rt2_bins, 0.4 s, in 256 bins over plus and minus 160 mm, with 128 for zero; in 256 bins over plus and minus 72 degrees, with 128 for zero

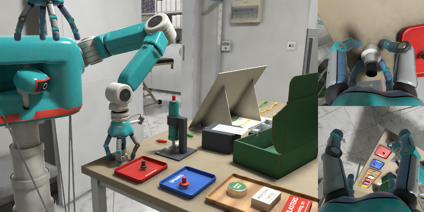R 418 27 410, 0 0 -100, 0 100 0, 126, tips 0 -73 123, 72 0 123, 0 72 123, -72 0 123. L 366 243 15, 1 1 -100, 58 82 1, 56, tips 0 35 123, 34 0 123, 0 -35 124, -35 0 124. Camera 1216 -155 410, -82 53 -23, 54 84 0

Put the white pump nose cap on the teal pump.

0 128 128 128 128 128 128 0 128 128 128 128 128 128 128 128 128 128 128 128 128 128 128 128 128 128 177 128 123 128 123 128 128 128 134 128 134 128 128
